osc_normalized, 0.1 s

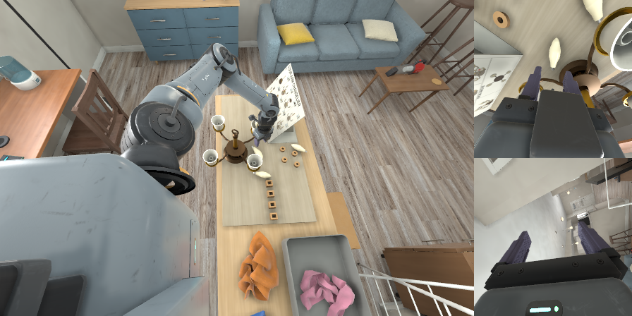R 579 -395 1560, 98 -5 18, 18 24 -95, 94. L 343 573 954, -1 2 -100, -89 -45 0, 46. Base. Head 85 63. Camera 165 62 1802, 4 44 -89, 100 -9 0

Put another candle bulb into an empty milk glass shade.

[0.000, 0.000, 0.000, 0.000, 0.000, 0.000, -1.00, 0.001, -0.013, -0.091, 0.000, 0.003, 0.026, 0.03, 0.000, 0.000, 0.000, 0.000, 0.000]
